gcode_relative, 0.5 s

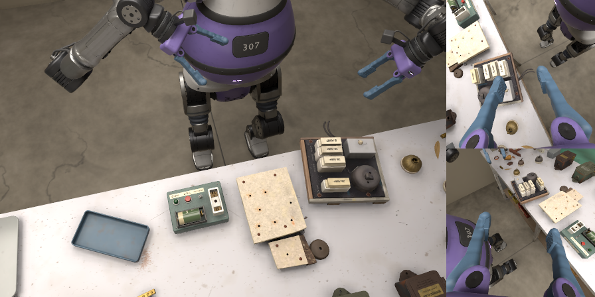R 338 -161 314, 37 71 -60, 72 -63 -30, 100. L 439 237 241, -9 -54 -84, -97 23 -4, 58. Camera 894 -275 957, -44 12 -89, 23 97 1

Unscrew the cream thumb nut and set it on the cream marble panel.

T1 G91 G1 X0.0 Y0.1 Z0.0
T2 G91 G1 X53.6 Y0.1 Z-52.1 A16.5 B-4.7 C-13.1 S43.0
